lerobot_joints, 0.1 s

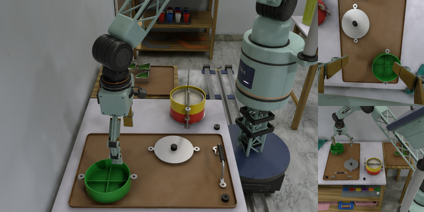R joints -23 53 76 0 52 -128, 891 359 127, -2 -1 -100, 49 87 -2, 168. Torso joints 149. Base. Camera 1088 1148 867, -31 -75 -59, -92 38 0
{"j1.pos": -22.7, "j2.pos": 53.5, "j3.pos": 75.8, "j4.pos": -0.2, "j5.pos": 52.2, "j6.pos": -127.5, "grip.pos": 96, "t1.pos": 149.3, "forward.pos": 0.0, "left.pos": 0.0, "turn_left.pos": 0.0}

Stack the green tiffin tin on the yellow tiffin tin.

{"j1.pos": -23.5, "j2.pos": 57.7, "j3.pos": 67.1, "j4.pos": -0.2, "j5.pos": 55.3, "j6.pos": -126.3, "grip.pos": 96, "t1.pos": 149.3, "forward.pos": 0.0, "left.pos": 0.0, "turn_left.pos": 0.0}
